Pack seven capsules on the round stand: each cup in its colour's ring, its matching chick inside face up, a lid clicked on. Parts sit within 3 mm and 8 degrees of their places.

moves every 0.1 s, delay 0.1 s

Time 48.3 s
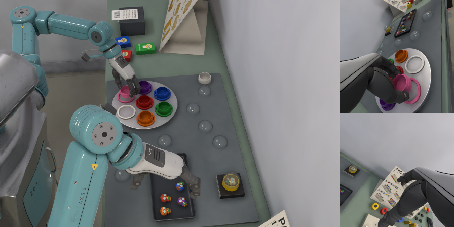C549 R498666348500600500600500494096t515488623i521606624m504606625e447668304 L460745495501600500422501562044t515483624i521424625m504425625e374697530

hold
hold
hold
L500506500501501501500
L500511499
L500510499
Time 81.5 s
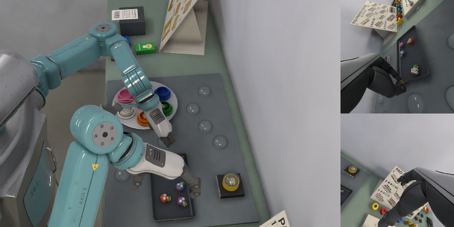C549 R498666348500600500600500494096t515488623i521606624m504606625e447668304 L495742437516598511443500582005t515468625i515439625m507457571e443702516

L471500550493496510500
L471500551493496510500
L472500551493496510500
L472500550493496509500
L472500550493497509500
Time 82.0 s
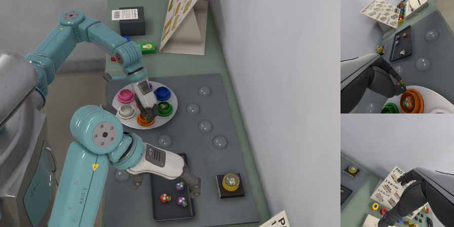C549 R498666348500600500600500494096t515488623i521606624m504606625e447668304 L479742463498600498437500578005t515468625i515439625m507457571e413700531

L471501550493497510500
L471502550493496510500e457497501
L474502545493496508500
L478502538494497507500
L484502527496499505500
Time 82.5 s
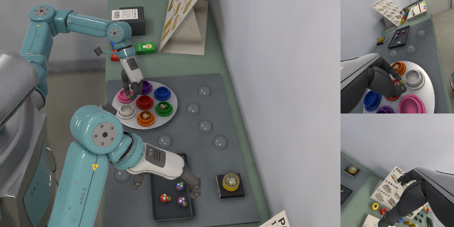C549 R498666348500600500600500494096t515488623i521606624m504606625e447668304 L463742488484597484432501573005t515468625i515439625m507457571e388697533

L490502517498499504500
L496501508
hold
hold
hold
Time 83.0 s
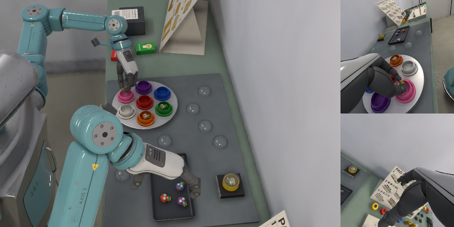C549 R498666348500600500600500494096t515488623i521606624m504606625e447668304 L458743496478595479430500572005t515468625i515439625m507457571e384697532

L500500500
L500503500
L501509500500501500500
L501512500
L501510500
L500505501t500498499i500501500
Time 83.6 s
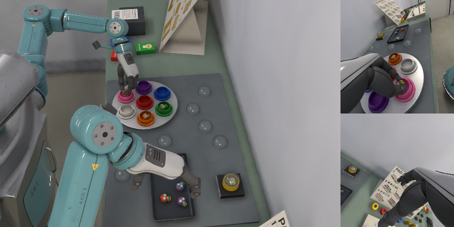C549 R498666348500600500600500494096t515488623i521606624m504606625e447668304 L459746496478595480431500573005t515468625i515439625m507457571e384697533

L500502500t499500500i500501500
L500501500t500501500i500499500
Lt500502500i500498500
Lt501503500i500497500
hold
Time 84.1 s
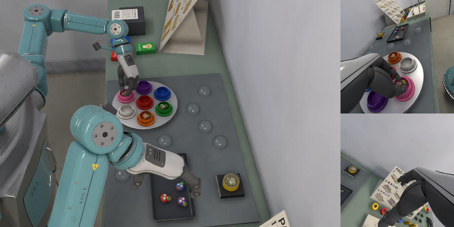C549 R498666348500600500600500494096t515488623i521606624m504606625e447668304 L459747496478595480431500573006t514468625i515438625m507457571e385697533

Lt501504500
hold
Lt500504501
L499500500t500504501
L498500499t500496500i500505500m499500504
L498500498t500494500
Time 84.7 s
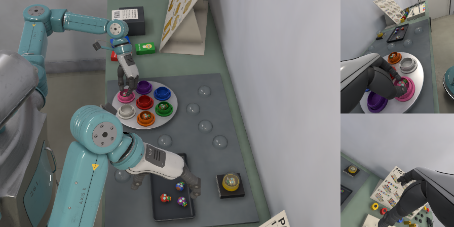C549 R498666348500600500600500494096t515488623i521606624m504606625e447668304 L459747496478595480431500573010t515471625i515436625m507457570e385697533

L497500497i500505500
L497501497t500495500i501505500
L498501498t500497499i500503499m500500499
L499502499t500497499i500503499m500500498
L500503500t500498499i500503499m500500497
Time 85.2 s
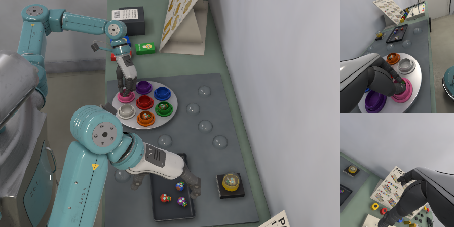C549 R498666348500600500600500494096t515488623i521606624m504606625e447668304 L458747495478596480431500572000t515464624i516443625m506457574e383696532

L501502501
L503501502i500501500m500500498
L503500503
L502499502t500502501i500497501m500500502
L500496500
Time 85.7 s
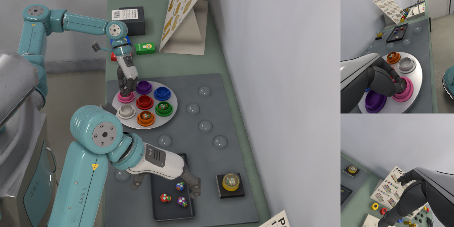C549 R498666348500600500600500494096t515488623i521606624m504606625e447668304 L458748496478595480431500573000t515462623i516446625m506456571e384697533

L500493499500500499500t500508501i499491501
L501488497500499499500i499492500m500500502
L507488489502498498500
L515493476504495496500
L522497464506493494500
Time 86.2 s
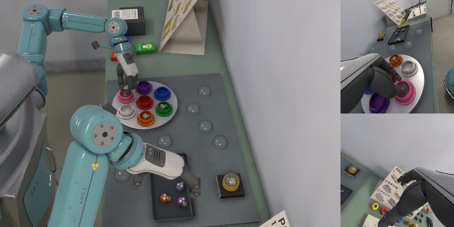C549 R498666348500600500600500494096t515488623i521606624m504606625e447668304 L460744494480596481430500572007t515469625i516438625m506456574e384696533

L525499456507492493500
L526500452508491493500
L526500450509490493500
L525500450509490493500
L523502450509490493500
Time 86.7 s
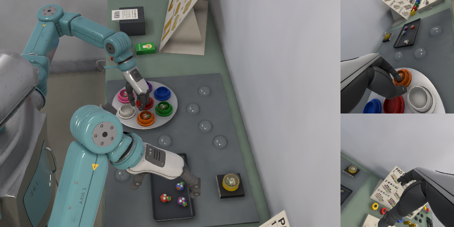C549 R498666348500600500600500494096t515488623i521606624m504606625e447668304 L473743472493599493420499561008t515470625i516437625m506456575e400698533

L522504449509490493500
L522504448509490493500e573511473
L521503448509490493500
L519503448510490494500
L516505448510491495500
